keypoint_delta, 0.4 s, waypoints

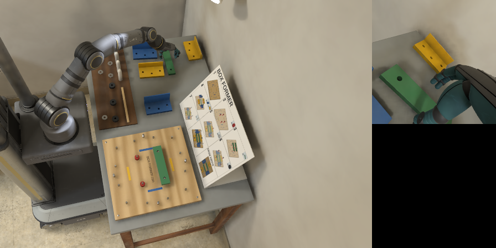R 37 1337 1099, 0 100 0, 97 0 25, 60, tips 13 2 105, 20 75 105, 6 75 105. Base. Camera 1375, 8 88 47, 100 -9 0

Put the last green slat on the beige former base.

R501525499525500508474499495t500513500i500486500m500488500 B500500500
